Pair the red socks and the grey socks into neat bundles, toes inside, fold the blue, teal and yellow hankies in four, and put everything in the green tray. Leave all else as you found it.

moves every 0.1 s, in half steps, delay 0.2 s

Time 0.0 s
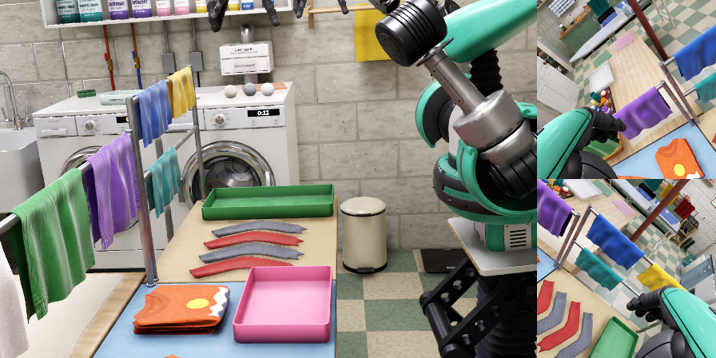C517 R530514661500600500400500504096t515488623i521606624m504606625r487607622l472604602e609528669 L484513567500600500600500497096t515512623i521394624m504394625r487393622l472396602e556520524

hold
B500498500
B501492500
B502483500
B503474500
R498504514 B503466500
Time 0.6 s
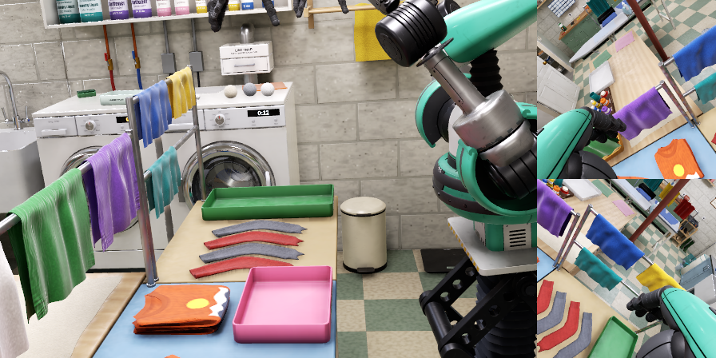C517 R530513662500600501400499504096t515488623i521606624m504606625r487607622l472604602e609528672 L484513568500600501600500497096t515512623i521394624m504394625r487393622l472396602e556520527

L500500513 B504459500
B505453500
B506448500
B506445501
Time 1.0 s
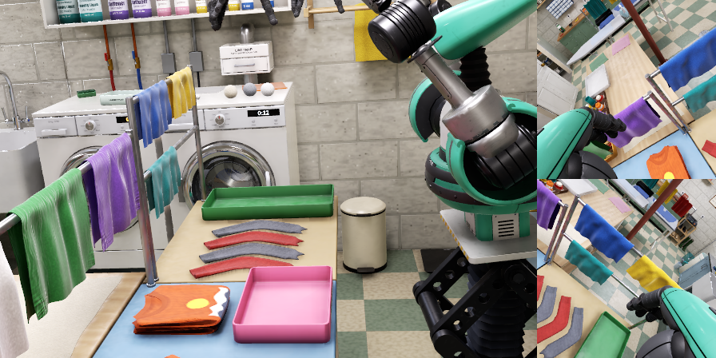C517 R529514680500600500400500504096t515488623i521606624m504606625r487607622l472604602e608528688 L483513586500600500600500497096t515512623i521394624m504394625r487393622l472396602e555520543

B506444501
B506444500
B506444500
B505447500
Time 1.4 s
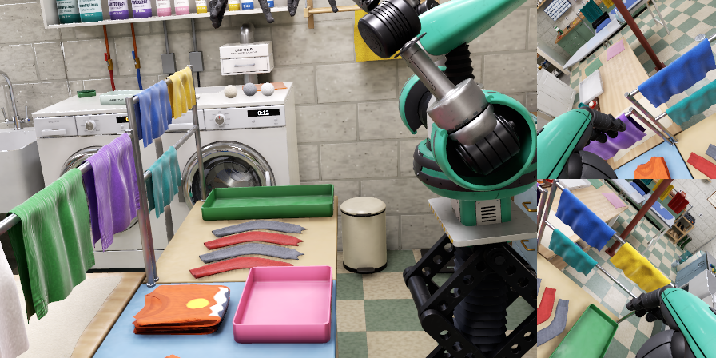C517 R527514703500600500400500504096t515488623i521606624m504606625r487607622l472604602e606528711 L481513609500600500600500497096t515512623i521394624m504394625r487393622l472396602e553520566

B505451500
B505457500
B504463500
B503471500
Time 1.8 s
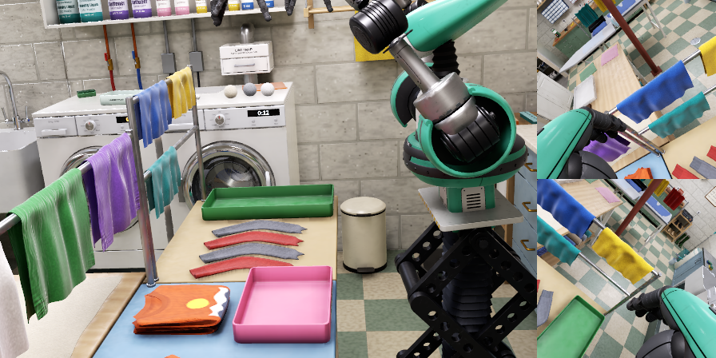C517 R525514726500600500400500504096t515488623i521606624m504606625r487607622l472604602e604528732 L479513633500600500600500497096t515512623i521394624m504394625r487393622l472396602e552520587

B502479500
B501488500
hold
hold
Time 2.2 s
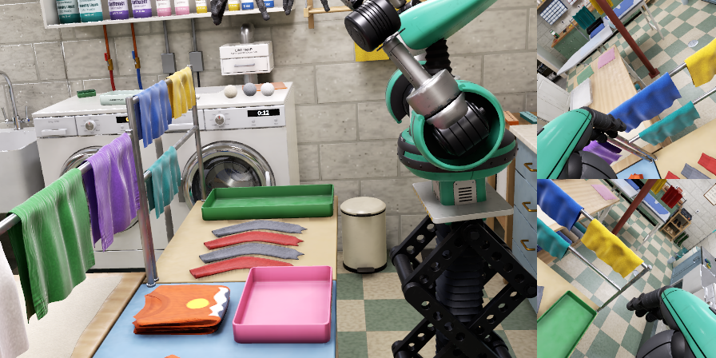C517 R525514734500600500400500504096t515488623i521606624m504606625r487607622l472604602e604528741 L479513640500600500600500497096t515512623i521394624m504394625r487393622l472396602e552520596

hold
hold
hold
hold
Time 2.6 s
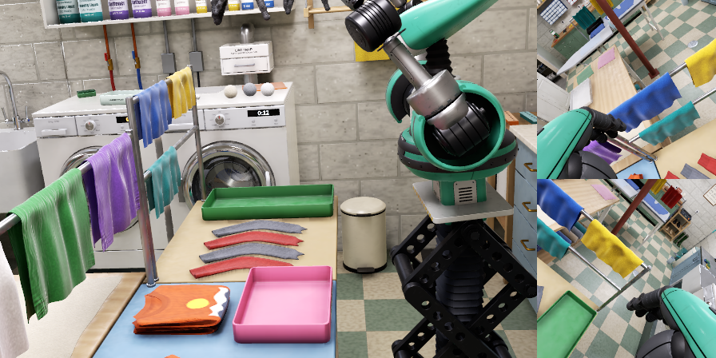C517 R525514732500600500400500504096t515488623i521606624m504606625r487607622l472604602e604528741 L479513639500600500600500497096t515512623i521394624m504394625r487393622l472396602e552520596

hold
hold
hold
R499502498 L499504498e499504498
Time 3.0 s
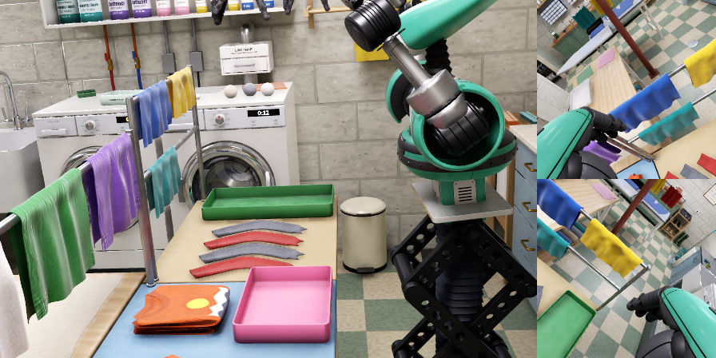C517 R525514733500600500400500504096t515488623i521606624m504606625r487607622l472604602e604528741 L479513639500600500600500497096t515512623i521394624m504394625r487393622l472396602e552520596

R497516500e494516502 L498516501e493516495
R496532501e488536504 L496532501e488532492
R494548502e485552507 L494548499e483542483
R496556501500500497500e488560510 L494560499e481546469
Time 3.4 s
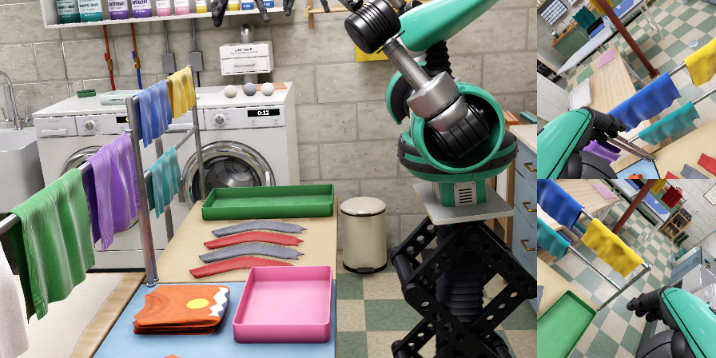C517 R524518733500600500400500504096t515488623i521606624m504606625r487607622l472604602e603532742 L478518639500600500600500497096t515512623i521394624m504394625r487393622l472396602e550523595

R497558500e489562512 L499562498500500497500e477548465
R499548498500500500500e491556508 L502550499e481544477
R502540499e491548505 L503538500e486542488
R504534499e491544502 L503534500e489540493
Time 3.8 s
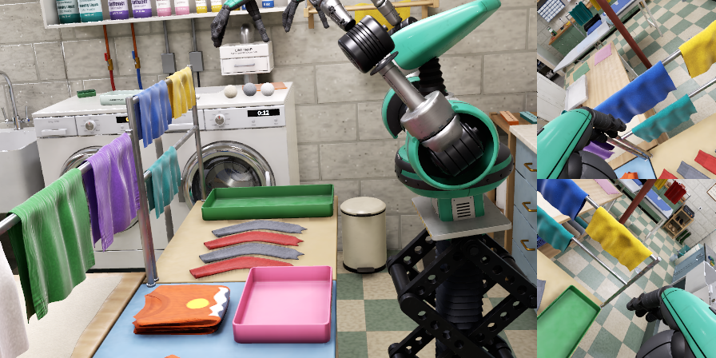C517 R523529733501600500400501504096t515488623i521606624m504606625r487607622l472604602e600544744 L477529639501600500600499497096t515512623i521394624m504394625r487393622l472396602e546533589

R503536500e490546500 L503536500e487542490
R502536499e490546500 L503536500e487542490
R504530499e490542498 L504528499500500503500e489540496
R507516499e491532492 L506514498e496536508
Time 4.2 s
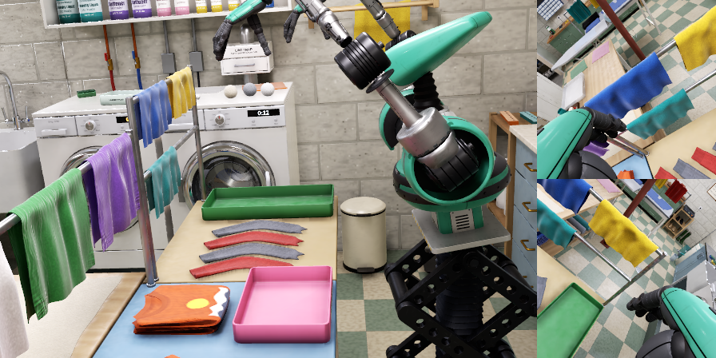C517 R524537733500600500400500504096t515488623i521606624m504606625r487607622l472604602e599554745 L478536639501600500600499497096t515512623i521394624m504394625r487393622l472396602e543541587

R507502499501500502500 L509502498
hold
hold
L500502500
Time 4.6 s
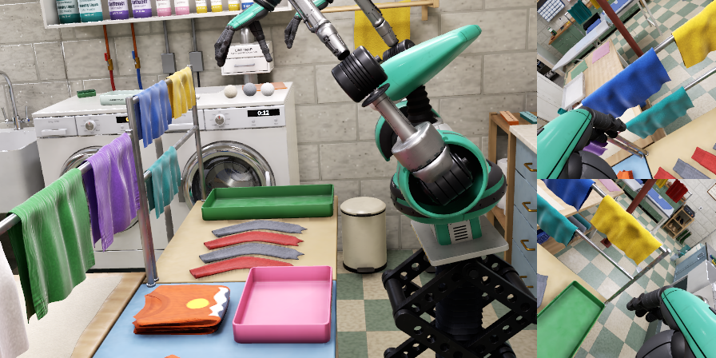C517 R525538733499600500400499504096t515488623i521606624m504606625r487607622l472604602e598557744 L479538639499600500600501498096t515512623i521394624m504394625r487393622l472396602e543546588

hold
hold
L497504505504502499500
L497506515509504498500
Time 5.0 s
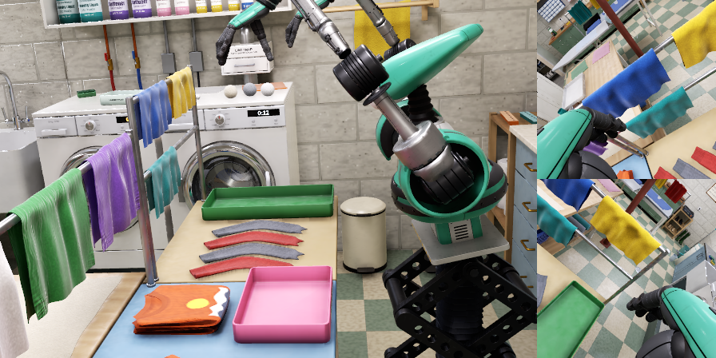C517 R525539733500600500400500504096t515488623i521606624m504606625r487607622l472604602e598558744 L479538639500600500600500498096t515512623i521394624m504394625r487393622l472396602e543546588

L496510527514504499500
L494514538520504499500e492504486
L496518549527506496500e491504479
L498520558535508492500e487506477
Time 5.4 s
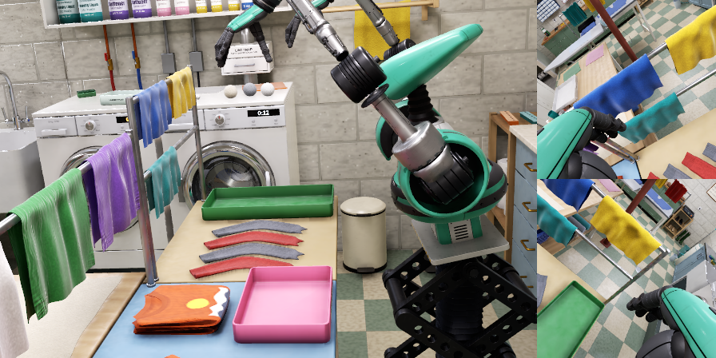C517 R525539733500600500400500504096t515488623i521606624m504606625r487607622l472604602e598558744 L478540645501600509600500495096t515512623i521394624m504394625r487393622l472396602e541547587

L504524569541508487500e484510474
L512526575549506481500e481514469
L521524581556504473500e480516465
L529520581562502466500e479518461
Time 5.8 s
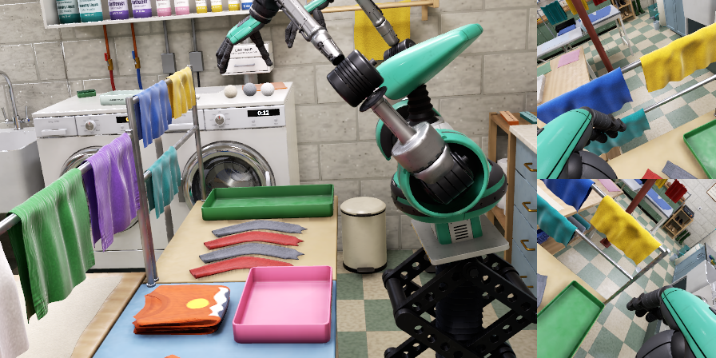C517 R525539733500600500400500504096t515488623i521606624m504606625r487607622l472604602e598558744 L479544660509593536599494489096t515512623i521394624m504394625r487393622l472396602e538548582

L538516580566500455500e478520456
L544510575571496441500e477522455
L544502565573492428500e477524452
L541498551573488416500e478528451
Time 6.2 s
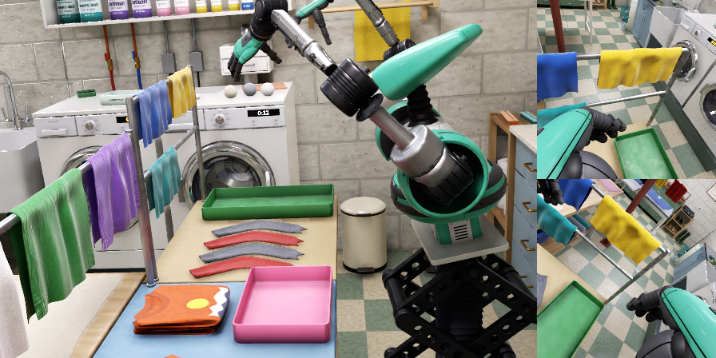C517 R525539733500600500400500504096t515488623i521606624m504606625r487607622l472604602e598557744 L487547678533561572594472481096t515512623i521394624m504394625r487393622l472396602e534552574

L532494536570482402500e478534451
L516494520568478389500e480536449
L498498504564474379500e481538448
L477508490561470369500
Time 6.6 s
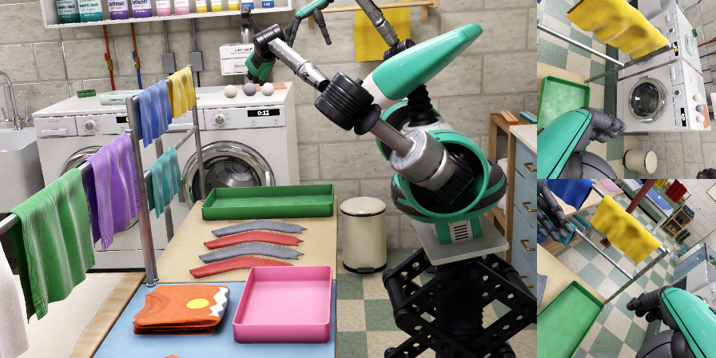C517 R525539733500600500400500504096t515488623i521606624m504606625r487607622l472604602e597558744 L494543688540491591564431466096t515512623i521394624m504394625r487393622l472396602e530558564

L459522481558468358500
L446536477557468354500
L440550476556468352500
L442566475553468355500
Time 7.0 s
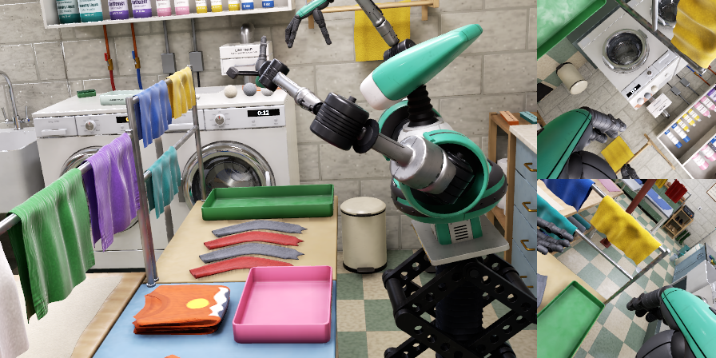C517 R525539733500600500400500504096t515488623i521606624m504606625r487607622l472604602e597558744 L484545684480439577497422437096t515512623i521394624m504394625r487393622l472396602e526567556

L450582473551470359500
L462598472551468362500e482542491
L475614469546466366500e483542495
L492622465544464372500e487540493
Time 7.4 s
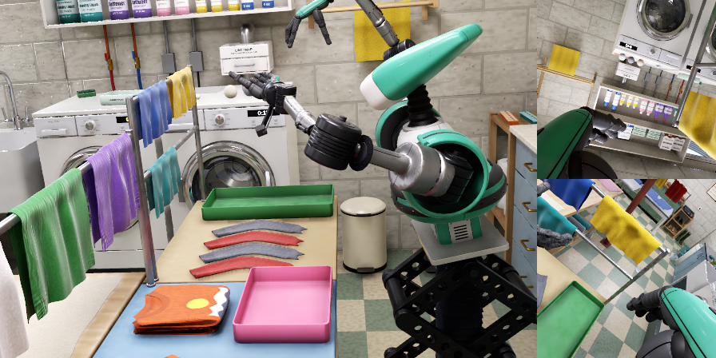C517 R525539733500600500400500504096t515488623i521606624m504606625r487607622l472604602e597558744 L471563677415473545460480411096t515512623i521394624m504394625r487393622l472396602e522576553

L510628461540460378500e487544493
L524626460537456386500e489540493
L537624460531454395500e491538495
L549614458526454405500e493534495
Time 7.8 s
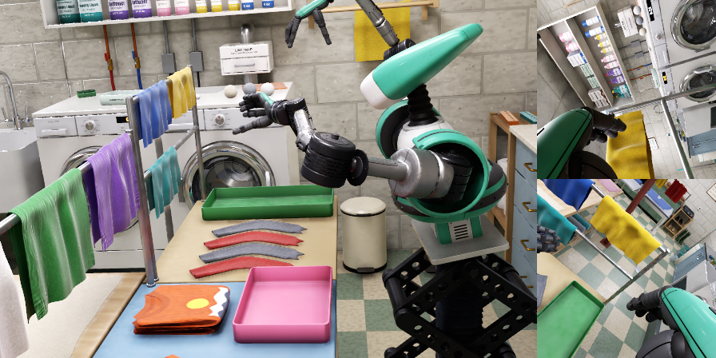C517 R525539733500600500400500504096t515488623i521606624m504606625r487607622l472604602e598558744 L472592669413544521494533406096t515512623i521394624m504394625r487393622l472396602e520585552

L556606455520452413500e495532497
L559592455514452422500
L560580457509454431500
L560570460505458442500
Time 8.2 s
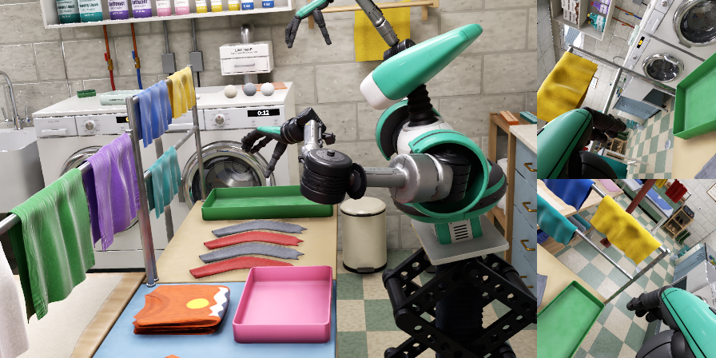C517 R525539733500600500400500504096t515488623i521606624m504606625r487607622l472604602e598557744 L484616660451586509547536419096t515512623i521394624m504394625r487393622l472396602e518592550

L556558461501462450500
L550548463500466459500
L543536468497470467500
L534528472497476474500e498516501
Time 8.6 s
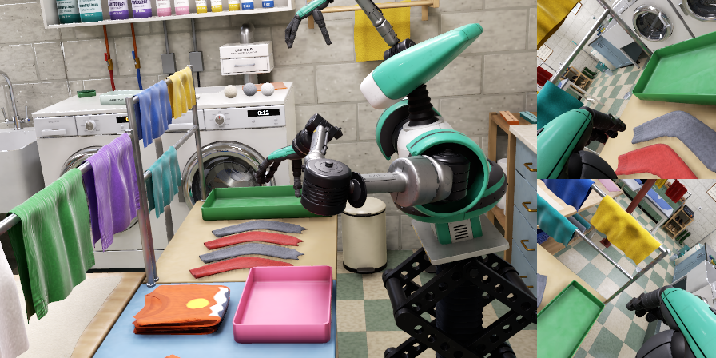C517 R525539733500600500400500504096t515488623i521606624m504606625r487607622l472604602e598558744 L498629651484599503577515438096t515512623i521394624m504394625r487393622l472396602e518597549

L528520480497482480500e497516503
L519514485497486487500
L511506491498492494500
hold
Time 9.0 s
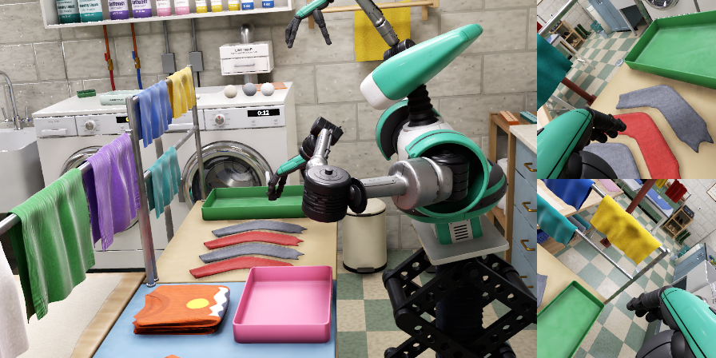C517 R525539733500600500400500504096t515488623i521606624m504606625r487607622l472604602e597558744 L505634646499600501587501450096t515512623i521394624m504394625r487393622l472396602e518600549

L502500499499500498500
hold
hold
hold
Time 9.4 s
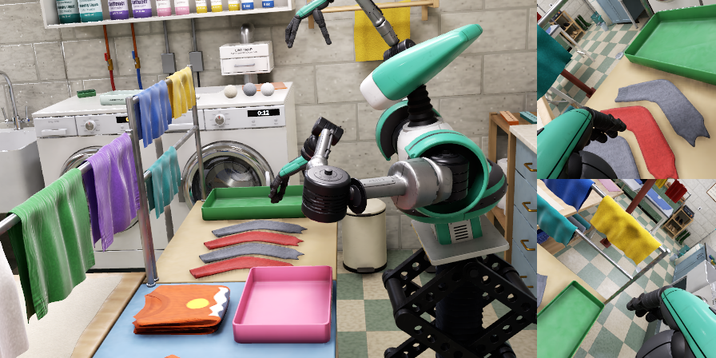C517 R525539733500600500400500504096t515488623i521606624m504606625r487607622l472604602e597558744 L505635646500600500587500451096t515512623i521394624m504394625r487393622l472396602e518600549

R501502504498500501500
R500506516497504503500
R497514531493508503500
R495524548489510506500e509528521
R490536562487512506500e511540527
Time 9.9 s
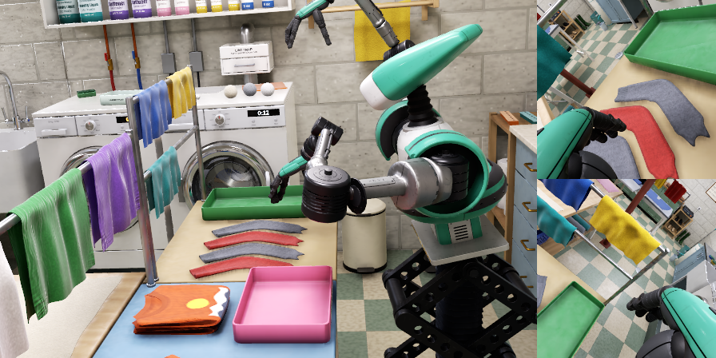C517 R525540735499600499400499506096t515488623i521606624m504606625r487607622l472604602e598560745 L505635646500600500587500451096t515512623i521394624m504394625r487393622l472396602e518600549

R485548571485516507500e508552532
R477562577481518508500e502564537
R469576576479516509500e498578540
R455588569479514509500e487582538
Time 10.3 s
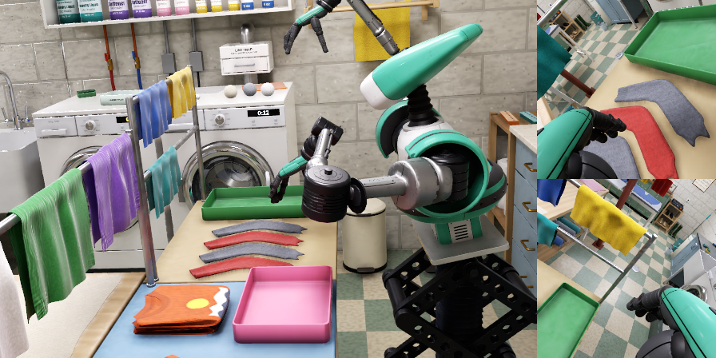C517 R522548748493599489401495516096t515488623i521606624m504606625r487607622l472604602e599570752 L505635646500600500587500451096t515512623i521394624m504394625r487393622l472396602e518600549

R440598556478512508500e476588534
R422606534479508506500e464594529
R407608505481502508500e452596523
R389604474483498508500e432594514
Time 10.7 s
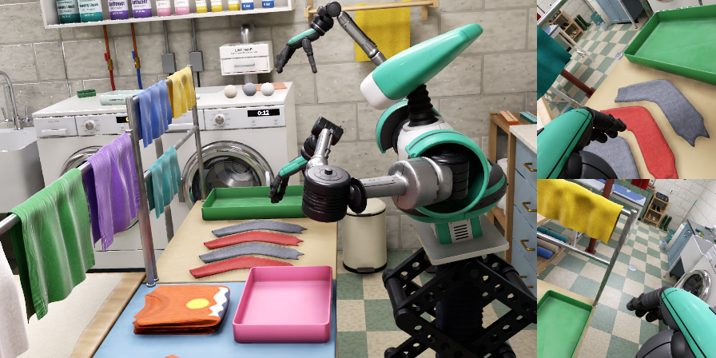C517 R511567761486595473404493527096t515488623i521606624m504606625r487607622l472604602e595588759 L505635646500600500587500451096t515512623i521394624m504394625r487393622l472396602e518600549

R376594435486492508500e414584505
R369586400491486508500e403580491
R366576369496478508500e394562480
R371578349500474503500e393548468
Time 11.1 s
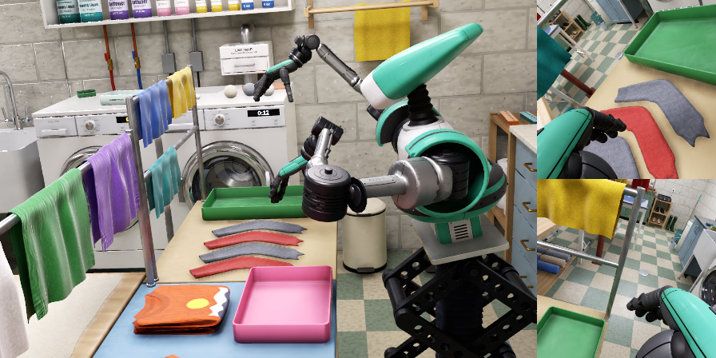C517 R488588752482591462403491524096t515488623i521606624m504606625r487607622l472604602e578607760 L505635646500600500587500451096t515512623i521394624m504394625r487393622l472396602e518600549

R386588342505472496500e396536460
R404592339511470494500e404526454
R424590338515470493500e410516449
R441582337519470495500e415508445
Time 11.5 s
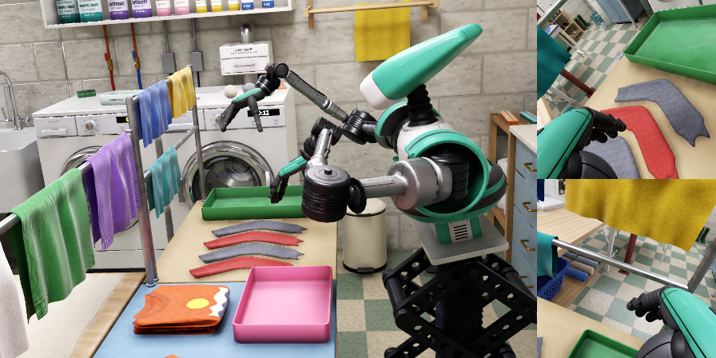C517 R462605721490591461400492505096t515488623i521606624m504606625r487607622l472604602e556615752 L505635646500600500587500451096t515512623i521394624m504394625r487393622l472396602e518600549

R456572340523470497500e424500443
R469564350526470500500e431494443
R481554364525472503500e441488445
R489550381524476504500e450488448
